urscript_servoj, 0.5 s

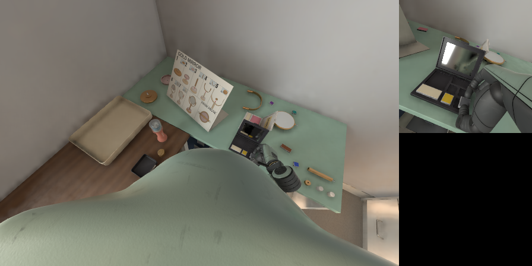R joints 63 -4 130 36 -102 -17, 370 -241 22, 13 30 -94, 91 -41 -1, 9, tips 22 35 129, 24 74 131, 8 54 76, -13 52 67. Torso joints 517. Base. Camera 94 9 719, 47 7 -88, 15 -99 0
servoj([1.0992, -0.0665, 2.2688, 0.6289, -1.7738, -0.2903])
rq_move(234)
set_thumb([0.022, 0.035, 0.129])
set_index([0.024, 0.074, 0.131])
set_middle([0.008, 0.054, 0.076])
set_ring([-0.013, 0.052, 0.067])
set_torso([0.517])
set_base([0.000, 0.000, 0.0000])

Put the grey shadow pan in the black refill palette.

servoj([1.0675, -0.0955, 2.2598, 0.6018, -1.7231, -0.2547])
rq_move(255)
set_thumb([0.023, 0.041, 0.127])
set_index([0.025, 0.066, 0.127])
set_middle([0.008, 0.053, 0.077])
set_base([0.000, 0.000, 0.0002])
